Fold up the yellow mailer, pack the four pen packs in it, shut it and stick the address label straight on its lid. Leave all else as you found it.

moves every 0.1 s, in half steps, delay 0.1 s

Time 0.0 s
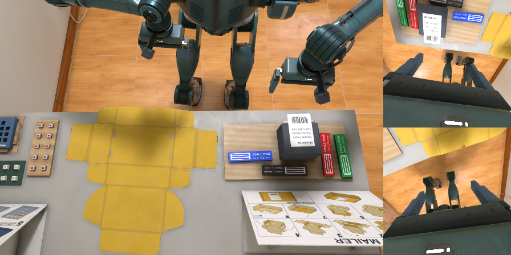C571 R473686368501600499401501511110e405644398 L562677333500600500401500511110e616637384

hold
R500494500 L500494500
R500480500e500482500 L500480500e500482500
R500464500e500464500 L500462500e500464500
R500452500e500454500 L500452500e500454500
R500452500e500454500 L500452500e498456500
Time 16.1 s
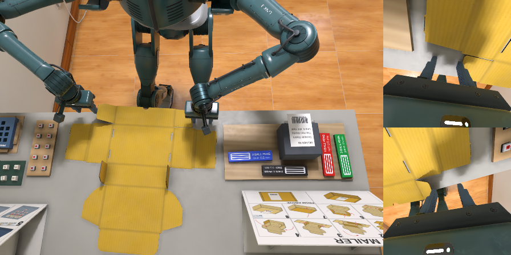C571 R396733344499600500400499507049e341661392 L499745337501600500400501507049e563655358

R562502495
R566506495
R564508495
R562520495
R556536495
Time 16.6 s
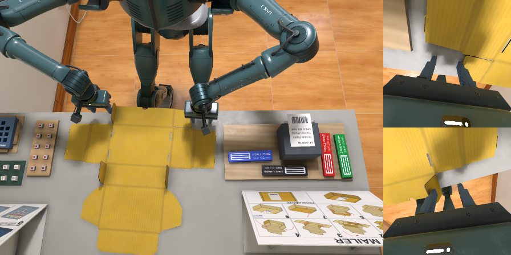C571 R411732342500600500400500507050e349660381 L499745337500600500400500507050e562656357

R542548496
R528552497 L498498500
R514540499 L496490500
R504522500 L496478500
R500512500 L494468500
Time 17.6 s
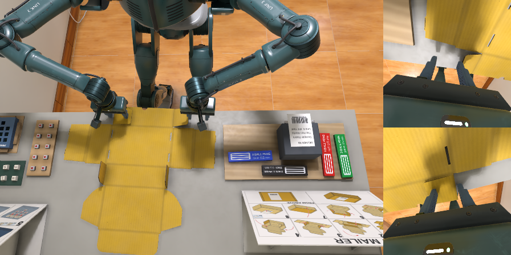C571 R421743342501600500400501507049e356665373 L495734337500600500400500507049e562651358

L452484503e457486482
L440500503e445490475
L432508502
L434512505
L438522505
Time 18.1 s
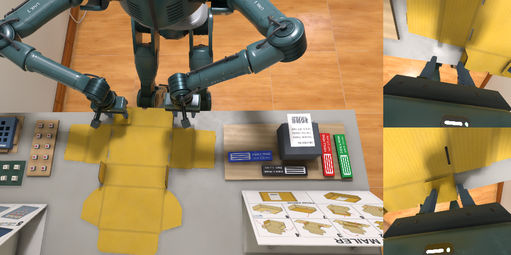C571 R421743341501600500400501507050e356665373 L482731338500600500400500507050e550648353

L444538503
L456552502
L472558501e461528484
L488540499
L496516500
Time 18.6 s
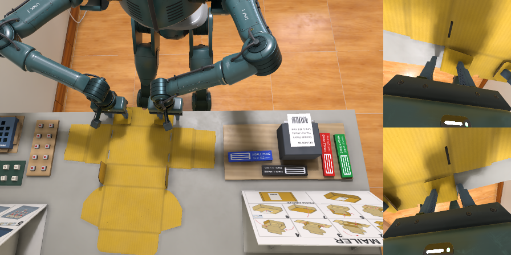C571 R421743341501600500400501507050e356665373 L469742339500600500400500507050e536655347

hold
hold
hold
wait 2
R490482501502500502460 L510478499502500498460
R478454501502500502460e485472517 L522452497502500498460
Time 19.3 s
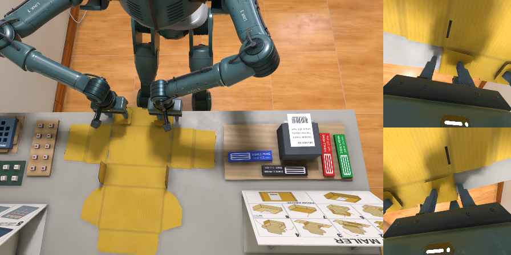C571 R421743341501600500400501507050e356665373 L469742339499600499400499507049e536655347

R462442502500500502460e470468532 L538442496500500500460
R448452505500500502465e466476540 L552452497500500500460
R434470505 L566470495
R430484506 L569486490
R453498524500500500500 L538500458e526502509
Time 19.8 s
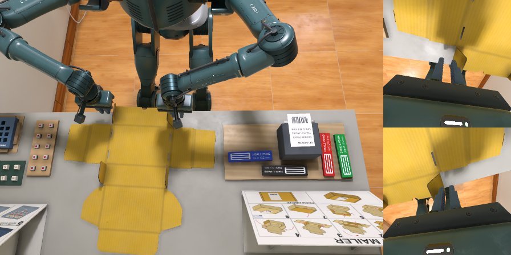C571 R410732342500600500400500507008e348659382 L480731338500600500400500507013e549649352

R484508539 L496508424500500500500e479510487
R500514546 L459512414500498506500e457522476
R501514548 L438514423499498514500e451532473
R505512548 L423514434501500520500e449536475
R510512541 L413512441501500524500
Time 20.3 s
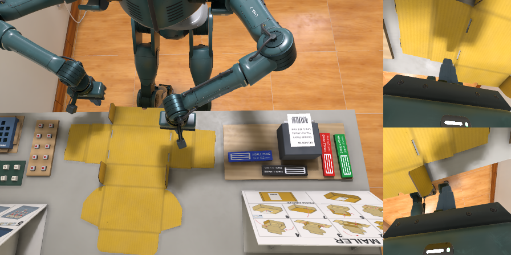C571 R404733352500600500400500507000e342661390 L478733321495600501400495506000e545653350

R521516527 L404514453501500524500
R529518514 L400514463499500522500
R536520504500498500500 L398514469499500520500
R536520498 L397516473501500518500e428536492
R536518496 L405522477501500518500e428538494
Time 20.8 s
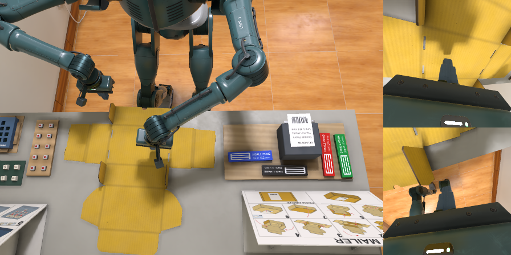C571 R411738358500600500400500506000e345663385 L450736309474597502404474507000e525666344

R534516492 L423530482499500514500e438536499
R521510477 L452544489499498510500
R506504466 L480550497
R499500474 L494534500
hold
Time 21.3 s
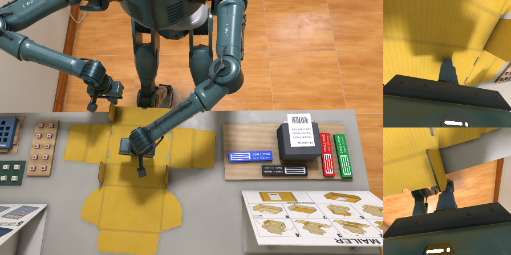C571 R417740354500600500400500506000e350664379 L437743306466594503406466506000e517673345

hold
hold
R499484488e502484500
R497468482
R497460476
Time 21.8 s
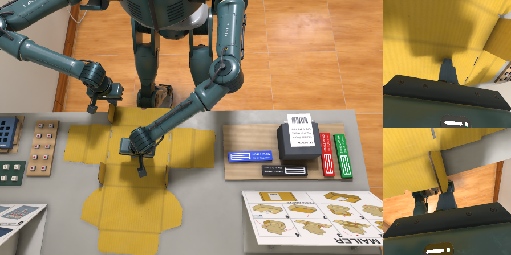C571 R417738353500600501400500506000e350661379 L437743305465594502406465506000e516673345

R498464470
R496468462498500496500
R496472458498500492500
R497478452497500488500
R497484448497500486500
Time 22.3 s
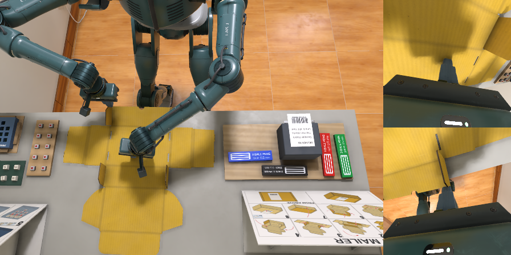C571 R416730347503600501400502506000e350659380 L437743305465594501406465505000e516673345

R497494446497502486500
R497502446497502484500
R497512448497500484500
R497520450499500486500
R496522458499500490500
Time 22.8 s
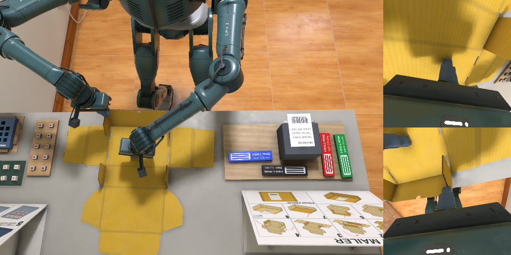C571 R416725334517599499402517507000e349661381 L437743305465594501406465506000e516673345

R496524470500500494500 L500526506502502498500
R495522484
hold
R496520500
hold
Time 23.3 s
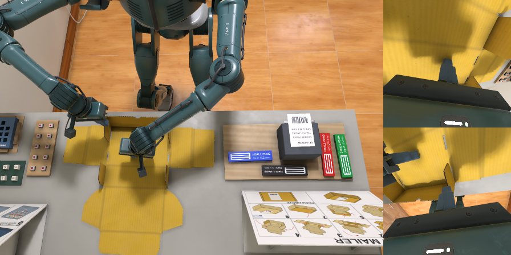C571 R416726328521598497402521506000e349662380 L437743305465594501407465506000e517673344

hold
R496518498 L499486510502500498500
R494518492 L501444512500498498500
R497516490e509500490 L501408510498498500500
R497514490e509500490 L503400512496496500500
